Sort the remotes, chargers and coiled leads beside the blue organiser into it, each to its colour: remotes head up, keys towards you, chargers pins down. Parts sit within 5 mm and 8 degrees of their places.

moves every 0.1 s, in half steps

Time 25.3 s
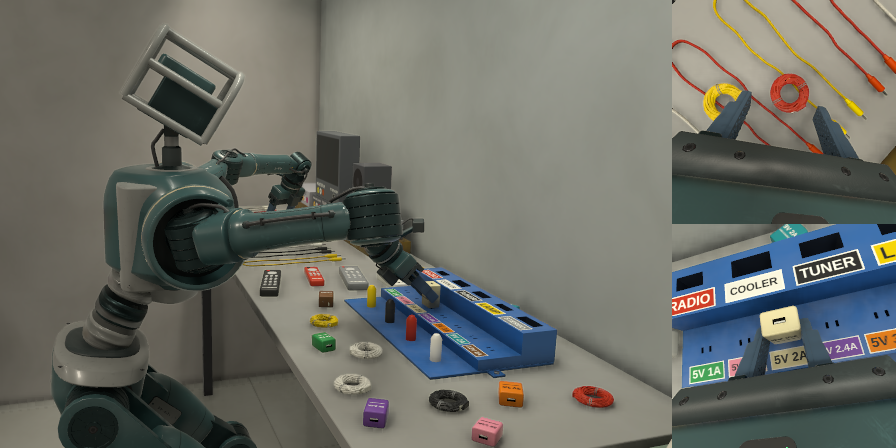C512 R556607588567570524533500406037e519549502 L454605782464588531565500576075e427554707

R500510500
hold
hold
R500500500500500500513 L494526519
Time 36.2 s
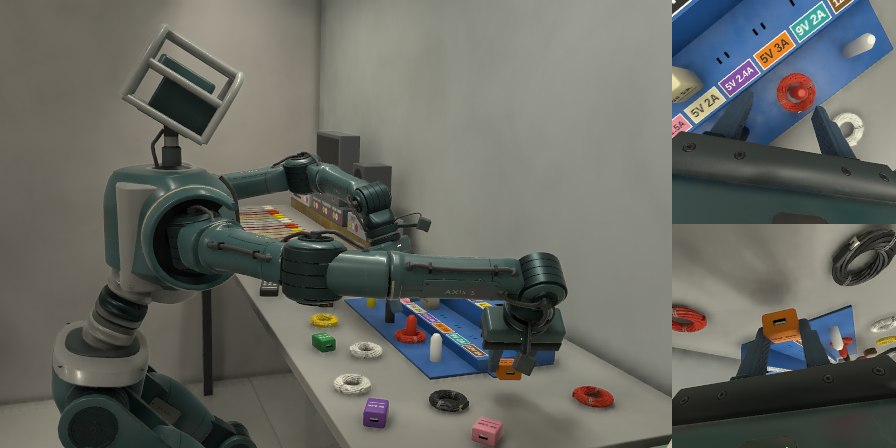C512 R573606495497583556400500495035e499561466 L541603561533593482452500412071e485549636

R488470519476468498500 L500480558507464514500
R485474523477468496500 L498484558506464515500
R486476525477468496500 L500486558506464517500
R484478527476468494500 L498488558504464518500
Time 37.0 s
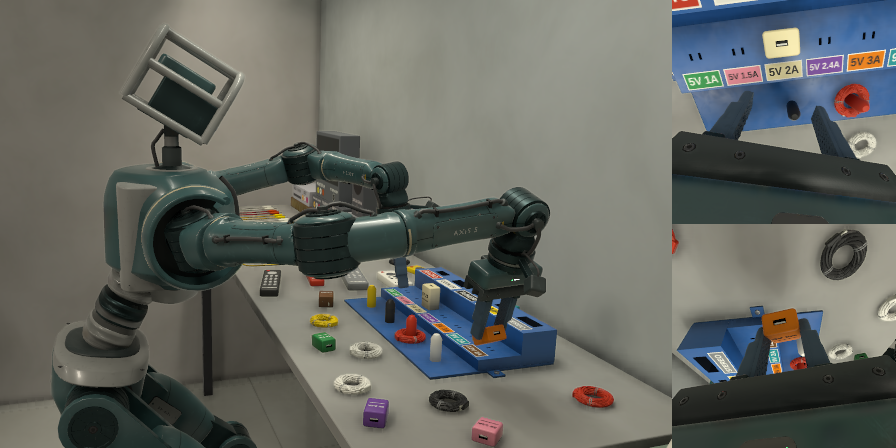C512 R568596506489597521413500451035e502553471 L541598585515599501503500400071e484544641

R486486531481468488500 L499492556498464518500
R486488533481468488500 L499494556498466518500
R489490534482470485500 L499496556497466516500
R489492534482470485500 L500496553497464514500
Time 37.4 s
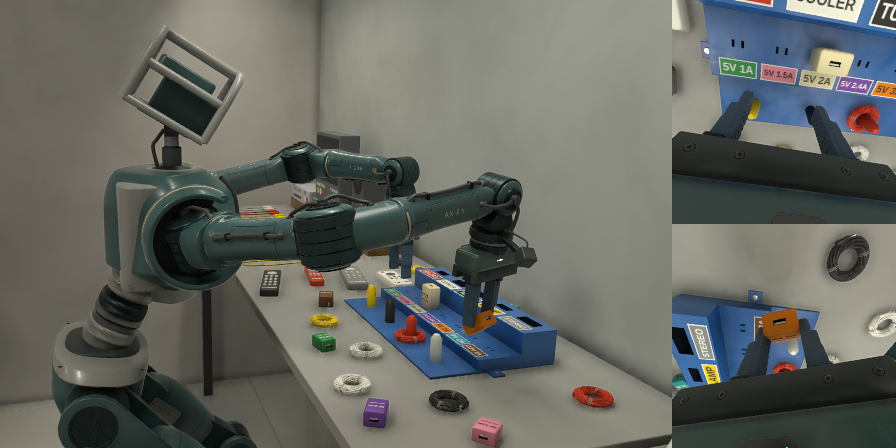C512 R565594513496600505426500433035e503550472 L540596597502600501528500404071e483544646

R489492534484468485500e500484504 L500496553495464515500
R490494536485468482500 L500496553495466515500
R490492536484468480500 L501496555493464515500
R490494536487470481500 L502496552493464515500
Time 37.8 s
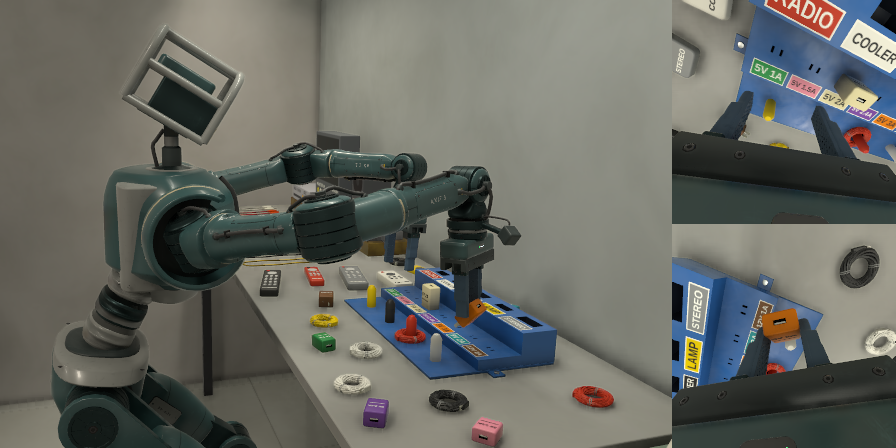C512 R563592520509599493444500417035e503548472 L540596608492600495552500415071e482545651

R490494538489470481500 L504498552490466514500
R491496540489468481500 L504498552490466512500
R491498540490468478500 L502498552490464512500
R493500539492470477500 L504498552490464512500
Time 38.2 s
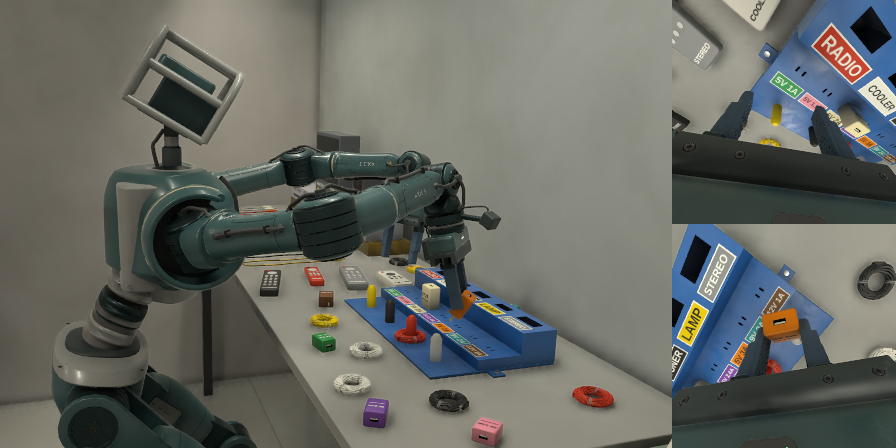C512 R561592528526596490464500407035e503547473 L541595619485598484572500431071e481547657

R491500540492470477500 L504498552487464511500
R492500541494468479500 L504500552486464509500
R491500544495468476500 L505500554486464509500
R492502541495470476500e497496499 L507500553486466507500
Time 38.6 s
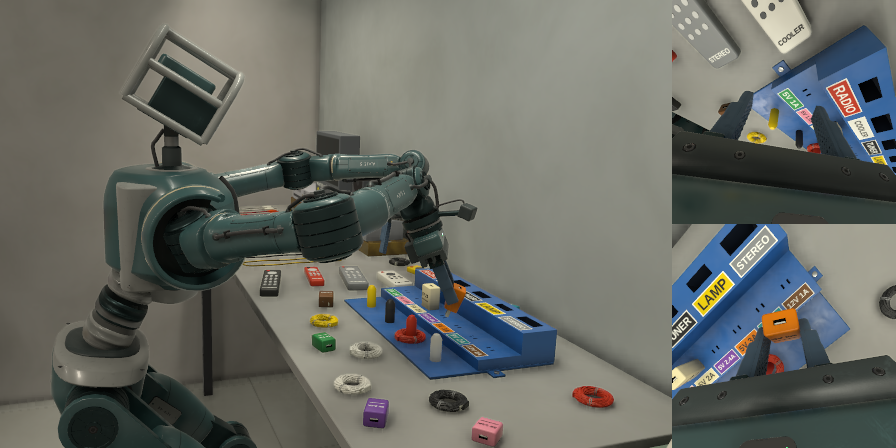C512 R559592537543590494486500401035e503547472 L542595630484594471588500452071e479550664

R493504543498470477500 L509500552486466507500
R491506544498468477500 L507500555485464506500
R491508544500468477500 L507500553485464506500
R490512542502468476500 L507500555485464506500
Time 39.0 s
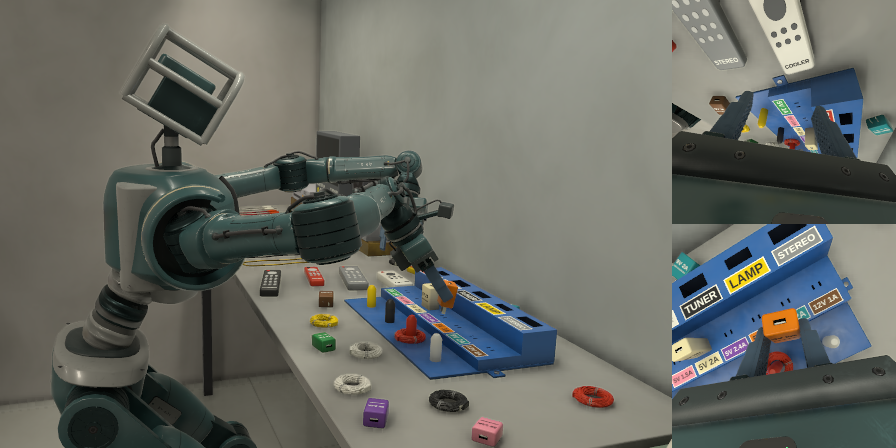C512 R557593546558581504509499400035e502548472 L543595642490590457597500476071e475553672

R492516541504468477500 L509502554484464504500
R492522535504470477500 L510502556484464502500
R495526527505472479500 L509502554483466500500
R496524518505478483500 L509504554485466499500
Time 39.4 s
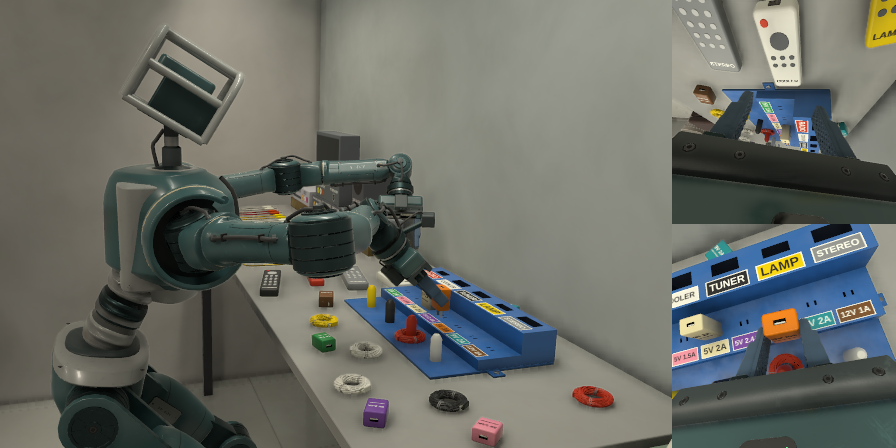C512 R556598553568571520530499404035e501552469 L545596653501584445600500502071e471556679

L510504556485464499500
L510504556484464497500
L509506559484464497500
L511508558483464495500e466514536
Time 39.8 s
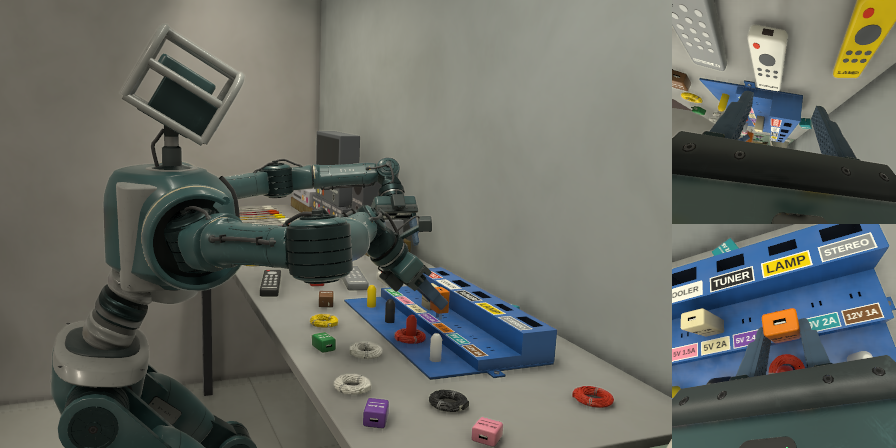C512 R555598554568569523532499405035e500554468 L547597665518577439596500528071e464560687

L511510558483464495500e468514533
L509514552485468495500e464514530
L507518547487470494500e464520530
L504518535492476495500
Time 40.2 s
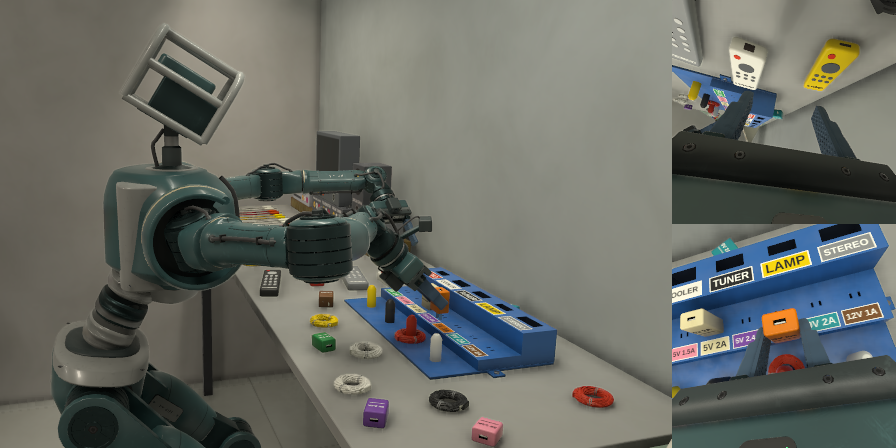C512 R555598554568569523532499405035e500554468 L549600676535570437587500549071e457563693

hold
L501502504
L502500499500500500500
hold
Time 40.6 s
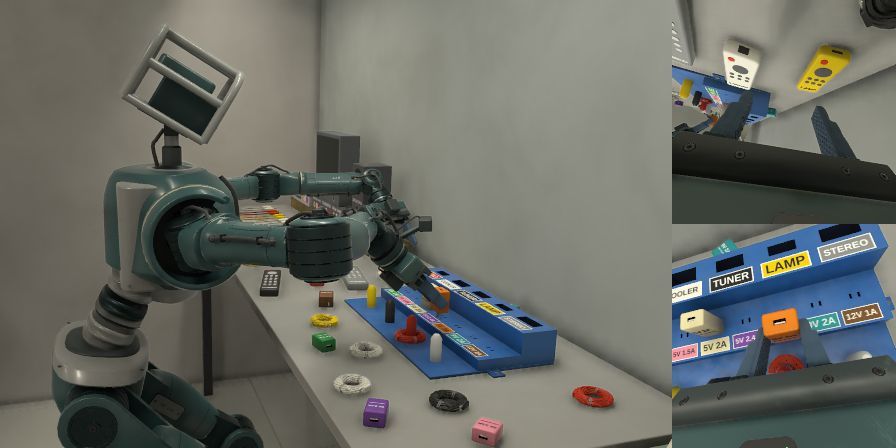C512 R555598554568569522532499405035e500554468 L549601677538569438586500552071e455564695

B504501500
B515502501
B528504502
B532504503
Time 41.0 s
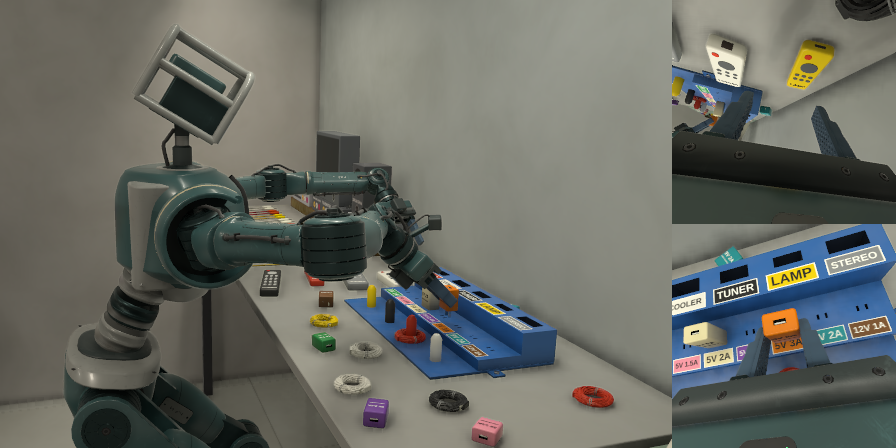C512 R562598558568569523532499405035e505554471 L555601681538569438585500552071e459564697

R503502501 B523503502
hold
hold
hold
